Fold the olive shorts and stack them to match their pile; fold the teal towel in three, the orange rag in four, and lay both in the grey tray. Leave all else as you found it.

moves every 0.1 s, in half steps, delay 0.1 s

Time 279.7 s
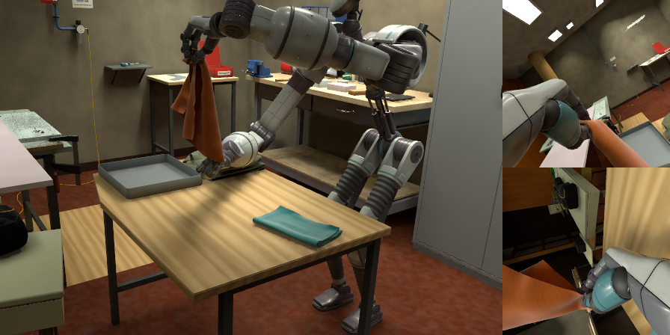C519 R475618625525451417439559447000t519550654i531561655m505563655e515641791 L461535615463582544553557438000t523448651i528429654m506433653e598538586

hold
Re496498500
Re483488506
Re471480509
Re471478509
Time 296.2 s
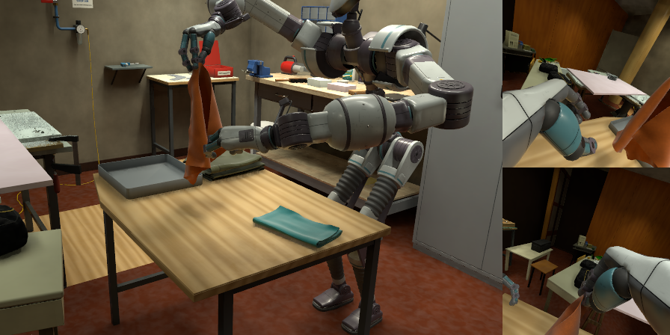C519 R458546642489591459424466444000t519551653i531561655m505564656e478482793 L484598589465557575593514533040t521473653i530412655m506412654e638560580

hold
hold
hold
hold
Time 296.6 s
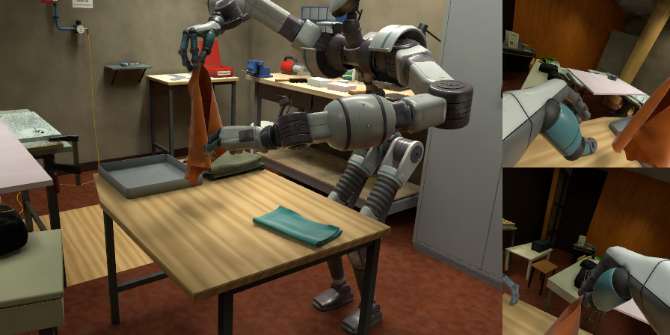C519 R458546642489591459424466444000t519551653i531561655m505564656e478482793 L484598589465557575593514533040t521473653i530412655m506412654e638560580

hold
hold
hold
hold
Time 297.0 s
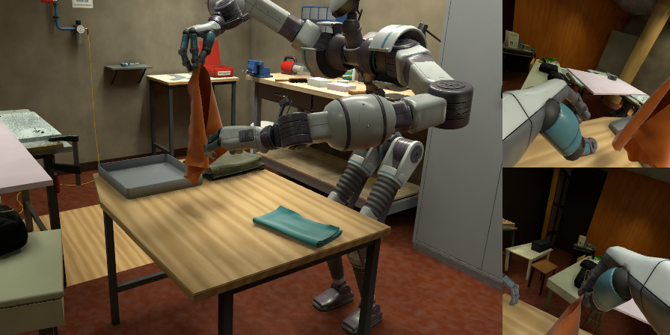C519 R458546642489591459424466444000t519551653i531561655m505564656e478482793 L484598589465557575593514533040t521473653i530412655m506412654e638560580

hold
hold
hold
hold
hold
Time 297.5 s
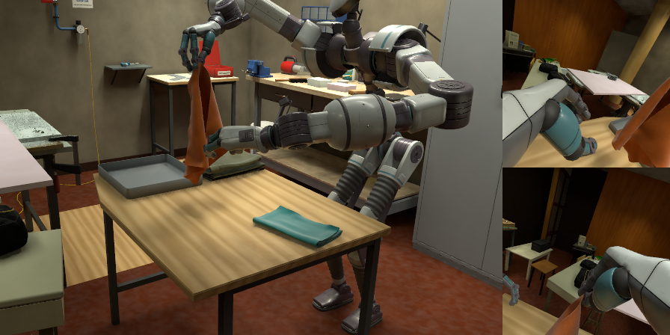C519 R458546642489591459424466444000t519551653i531561655m505564656e478482793 L484598589465557575593514533040t521473653i530412655m506412654e638560580

hold
hold
hold
hold
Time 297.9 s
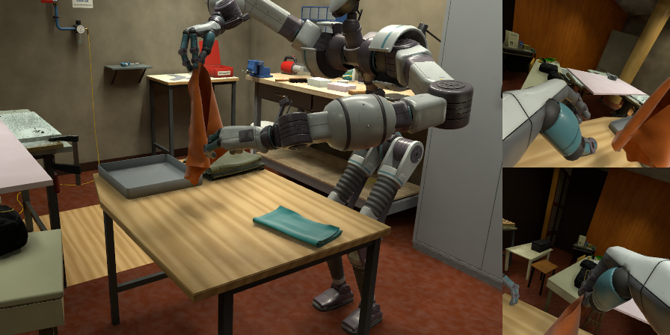C519 R458546642489591459424466444000t519551653i531561655m505564656e478482793 L484598589465557575593514533040t521473653i530412655m506412654e638560580

hold
hold
hold
hold
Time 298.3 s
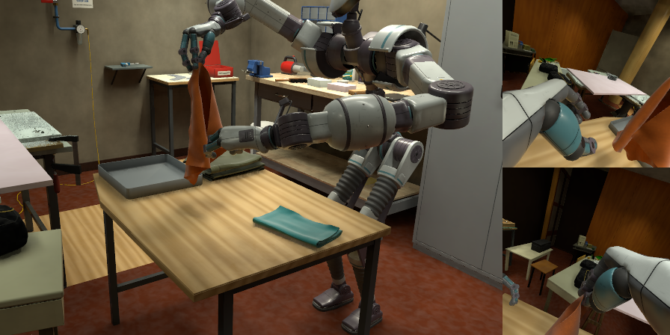C519 R458546642489591459424466444000t519551653i531561655m505564656e478482793 L484598589465557575593514533040t521473653i530412655m506412654e638560580

hold
hold
R500498500502498504500e496506500
R500498500505494506500e492514503
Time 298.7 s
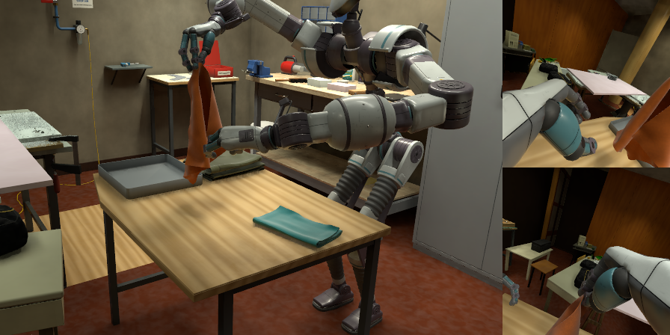C519 R458546642489591459424466444000t519551653i531561655m505564656e478482793 L484598589465557575593514533040t521473653i530412655m506412654e638560580

R500498498507492507500e492514501
R500500498507492507500
R500498498505492508500e494512501
R500498500507490507500e490520503
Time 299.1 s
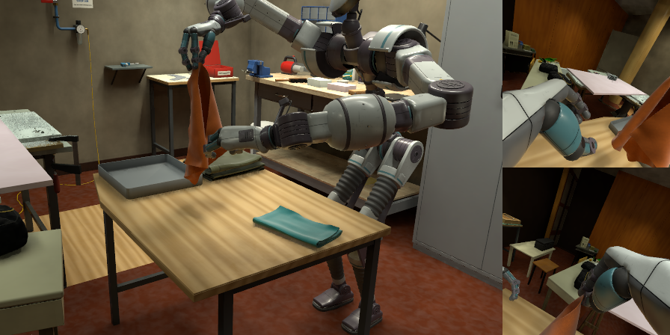C519 R458545642486592463429464439000t519551653i531561655m505564656e477484793 L484598590465557575593514533040t521473653i530412655m506412654e638560580

R500498500507490507500
R500496498507488509500e494512501
R500498498507488509500e492516501
R500498498507488509500e494514499
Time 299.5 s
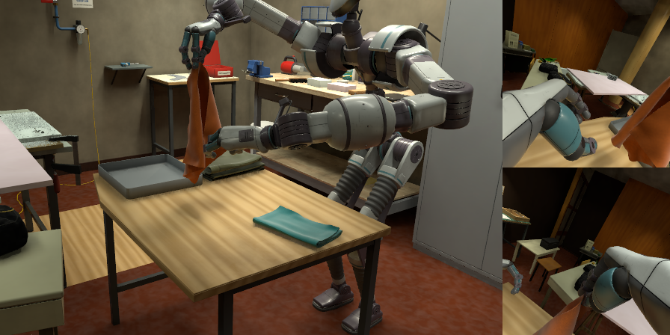C519 R458545642483593466437464432000t519551653i531561655m505564656e475487793 L484598590465557575593514533040t521473653i530412655m506412654e638560580

R502496498507488511500e496508498
R502498498509488511500e496508496
R502498498509486511500
R500498498509486511500
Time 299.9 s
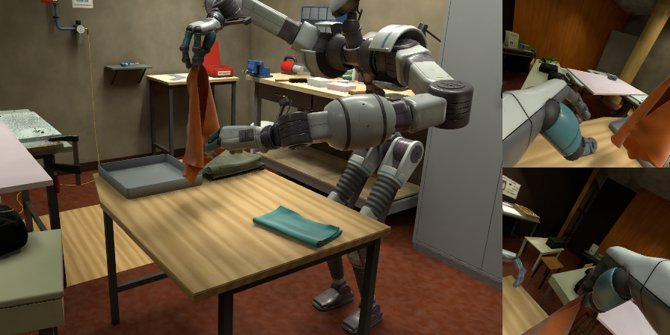C519 R457544642479593470446464424000t519551653i531561655m505564656e474489793 L484598589465557575593514533040t521473653i530412655m506412654e638560580

R500496498509486511500
R502496496509486511500
R502496496509486511500e498504496
R502496498511486513500e492516497
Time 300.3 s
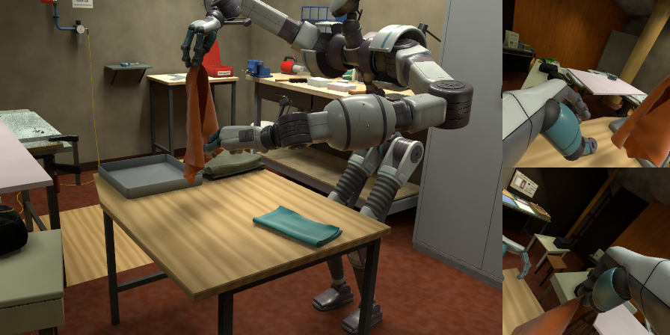C519 R457544641474593474457465417000t519551653i531561655m505564656e475488792 L484598590465557575593514533040t521473653i530412655m506412654e638560580

R500498500511486513500
R500500498509484513500
R502496496509484513500
R502498498511484511500
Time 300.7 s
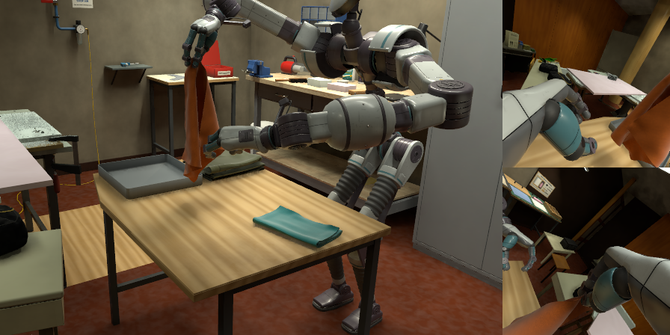C519 R457543641468592478470468410000t519551653i531561655m505564656e474489792 L484598590465557575593514533040t521473653i530412655m506412654e638560580

R502498498511484511500
R500498498509486513500
R500498498509486513500
R500498500509486513500e500502496
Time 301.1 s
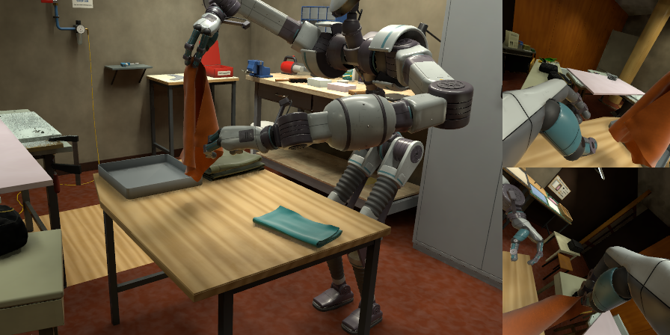C519 R457543641461590481483473405000t519551653i531561655m505564656e475487790 L484598589465557575593514533040t521473653i530412655m506412654e638560580

R502496498511486511500e492516497
R502498498511486511500
R500498498509486511500
R500498498509486511500
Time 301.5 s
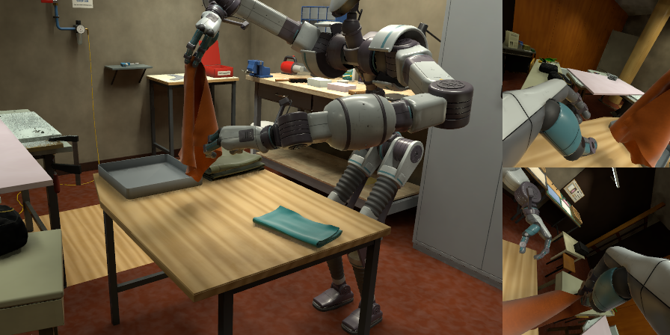C519 R457542640455588484495479402000t519552653i531561655m505564656e474488789 L484598589465557575593514533040t521473653i530412655m506412654e638560580

R502496500509486511500
R502498500509486511500
R502500498509488511500
R500500498509488509500
